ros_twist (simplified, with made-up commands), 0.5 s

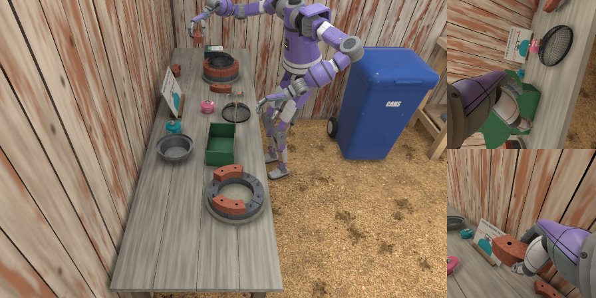R 558 -230 338, 21 38 -90, 97 2 23, 40, tips 15 17 124, 22 73 125, 4 72 125, -12 75 121. L 380 450 152, 52 33 -79, -68 72 -15, 62, tips 15 -9 125, 21 -85 126, 4 -85 126, -12 -86 122. Base. Camera 1031 1638 1109, -25 -70 -67, -95 33 1

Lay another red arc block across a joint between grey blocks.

right_twist: {linear: {x: -0.007, y: 0.215, z: 0.102}, angular: {x: 0.00, y: 0.00, z: 0.20}}
right_gripper: {position: 0.026}
right_thumb: {thumb_x: 0.000, thumb_y: 0.000, thumb_z: 0.000}
right_index: {index_x: 0.000, index_y: 0.000, index_z: 0.000}
right_middle: {middle_x: 0.000, middle_y: 0.000, middle_z: 0.000}
right_ring: {ring_x: 0.000, ring_y: 0.000, ring_z: 0.000}
left_twist: {linear: {x: 0.000, y: 0.000, z: 0.000}, angular: {x: 0.00, y: 0.00, z: 0.00}}
left_gripper: {position: 0.062}
left_thumb: {thumb_x: 0.000, thumb_y: 0.000, thumb_z: 0.000}
left_index: {index_x: 0.000, index_y: 0.000, index_z: 0.000}
left_middle: {middle_x: 0.000, middle_y: 0.000, middle_z: 0.000}
left_ring: {ring_x: 0.000, ring_y: 0.000, ring_z: 0.000}
cmd_vel: {linear: {x: 0.000, y: 0.000}, angular: {z: 0.000}}
